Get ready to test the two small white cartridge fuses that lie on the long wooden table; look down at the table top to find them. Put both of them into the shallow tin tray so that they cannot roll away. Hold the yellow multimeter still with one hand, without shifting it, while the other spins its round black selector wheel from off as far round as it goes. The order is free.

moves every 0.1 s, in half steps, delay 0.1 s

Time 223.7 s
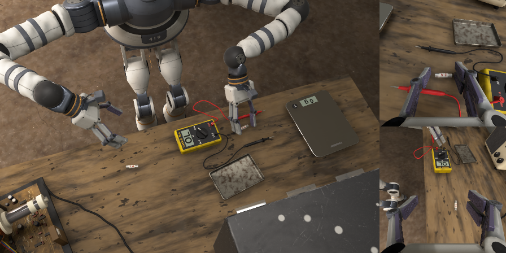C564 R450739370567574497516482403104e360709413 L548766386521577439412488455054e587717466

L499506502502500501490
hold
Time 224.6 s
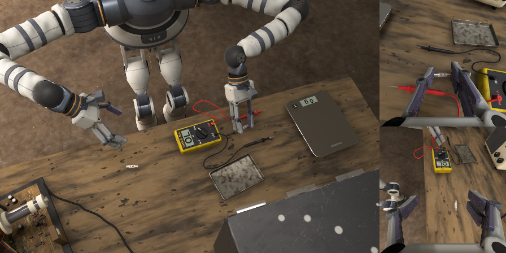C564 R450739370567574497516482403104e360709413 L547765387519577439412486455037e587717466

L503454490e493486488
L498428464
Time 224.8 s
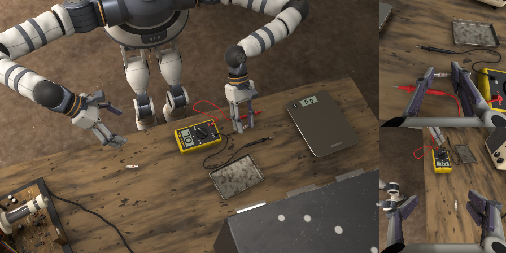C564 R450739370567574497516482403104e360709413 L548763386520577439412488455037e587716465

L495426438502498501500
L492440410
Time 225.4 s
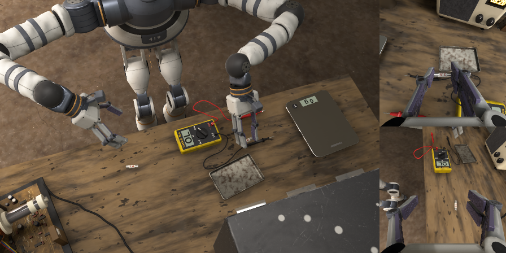C564 R450739370567574497516482403104e360709413 L546749362520579442412488454037e574710446

L492528396e439518437
L494540419
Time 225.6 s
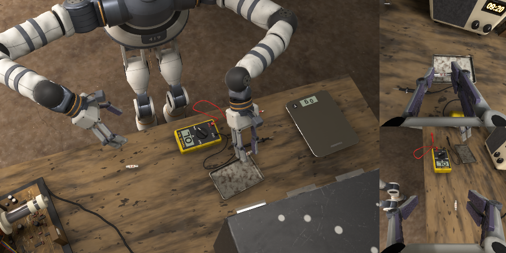C564 R450739370567574497516481403104e360709413 L545751351520579442412489454037e567711439

L497540445
L497528472
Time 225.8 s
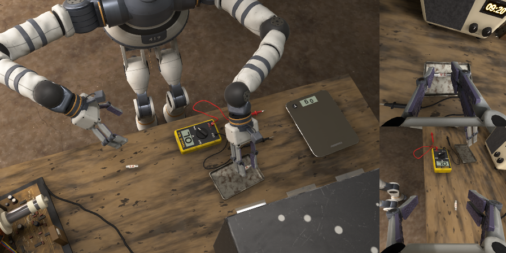C564 R450739370567574497516482403104e360709413 L544755343520579442412489454037e563713436

hold
hold
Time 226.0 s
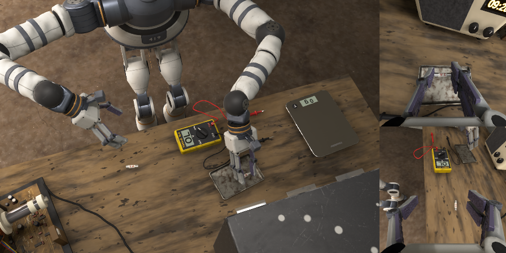C564 R450739370567574497516482403104e360709413 L544757341520578441412488454037e562714435

hold
hold
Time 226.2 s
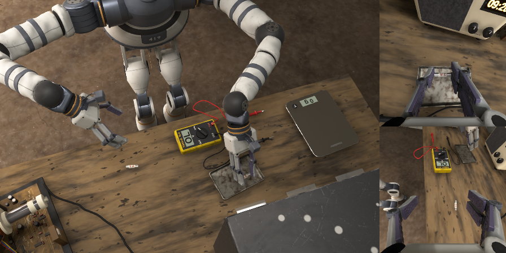C564 R450739370567574497516482403104e360709413 L544757341520578441412488455037e562714435

hold
L502520499
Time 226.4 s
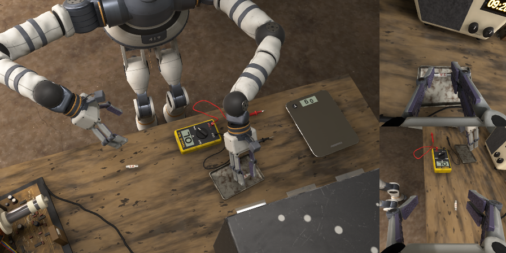C564 R450739370567574497516482403104e360709413 L544757341520578441412488455037e562714435

L504536495
L504538495
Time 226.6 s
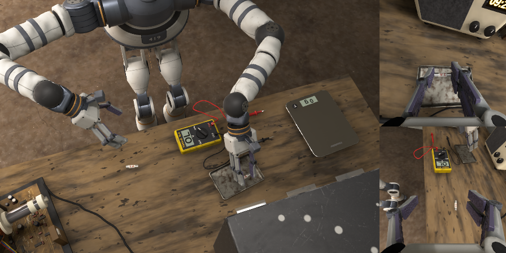C564 R450739370567574497516482403104e360709413 L545761340520578441412488454037e562716435

L503526497499500502510
L501514498
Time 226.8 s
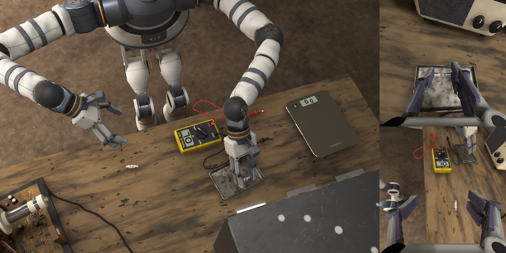C564 R450739370567574497516482403104e360709413 L545764340520578441412488454037e562717435

L501506498500500500500
hold
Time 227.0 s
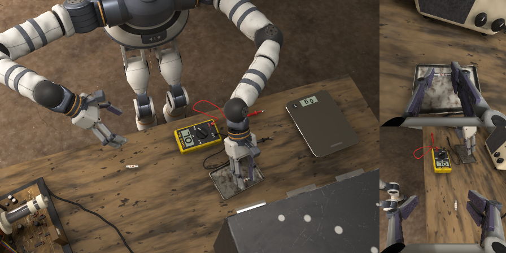C564 R450739370567574497516482403104e360709413 L545764340520578441412488454046e562717435

hold
hold
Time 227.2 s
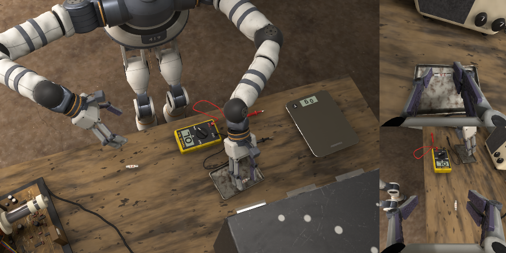C564 R450739370567574497516482403104e360709413 L545764340520578441412488454047e562717435

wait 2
R508516477498506506460 L499474504
R516532457495512509460 L499446510501502504500e510480509
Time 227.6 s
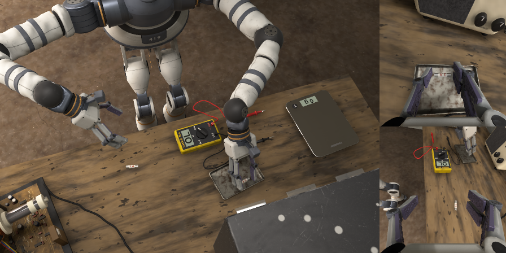C564 R450740369566575496515482403104e361709412 L545763340520578441412488454047e562716435

R524556438492518514460 L499426533503508513500e534474528
R525570434491520516500 L500424558506516524500e555476549
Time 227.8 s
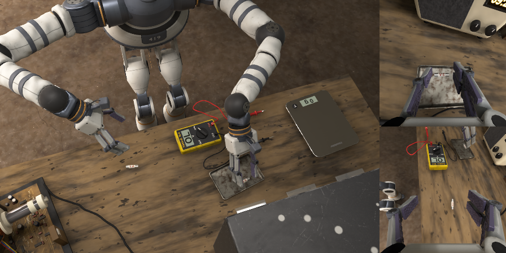C564 R453744363562578491511480403099e364708409 L545755342516579441411485456047e565714437

R521572446491520516460 L497434584508522531500e568482567
R512560464490516512460 L497446599509524534500e571492578
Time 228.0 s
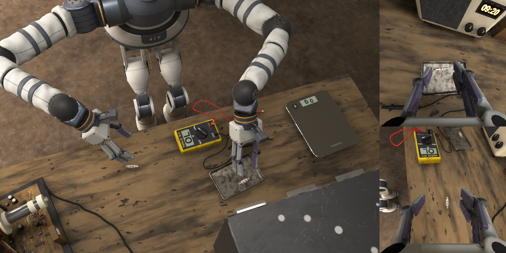C564 R455752357557581486506479402064e368708405 L544748350504581441410477462047e572712444

R505538483492510506464 L496464609509524534500e568504584
L496472611509524534500e561514586
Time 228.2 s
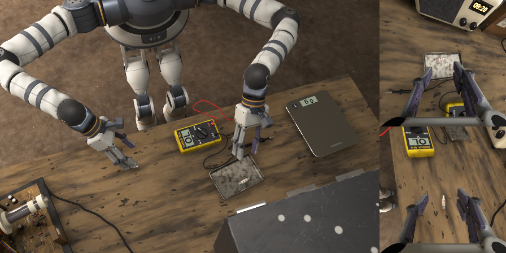C564 R456757355554582482503477403064e369709404 L544744361490582444411468469047e579712452

R501500498498502501500 L496476611509522534500
L497482615509524534500
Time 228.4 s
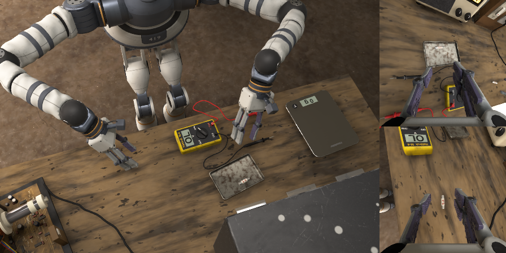C564 R456757355554582481502476403030e369709404 L543742372477581447413458475047e585713461

L497484615509524534500
L495488613510524532500
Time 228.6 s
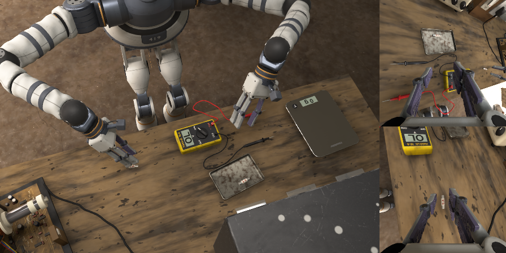C564 R456757355554582480502476403028e369709404 L543740383464579450416450481047e589715471

L496490596511520528500
L496494572509516521500
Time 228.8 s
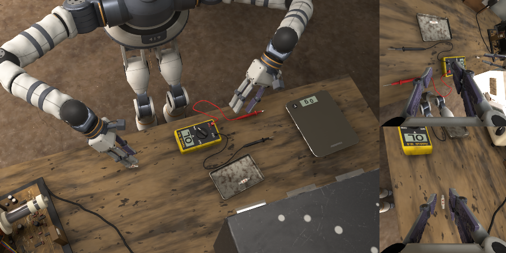C564 R456757355554582480502476403028e369709404 L543739394453576455420442485047e591716480

L499498541506510514500
L500500516
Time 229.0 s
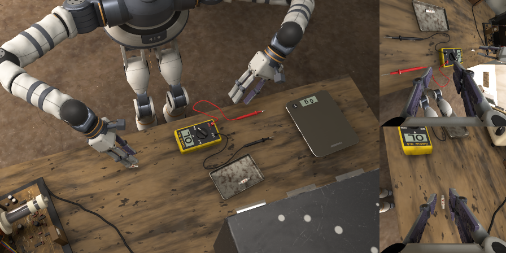C564 R456757355553582480502476403028e369709404 L542738398448574458422438487047e592716484

hold
hold
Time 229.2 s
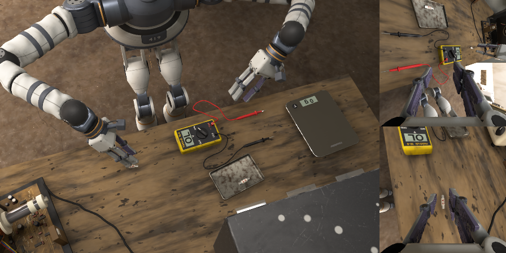C564 R456757354553582480502476403028e369709404 L542738399447574459423438487047e592716484

R499518496
R498536491
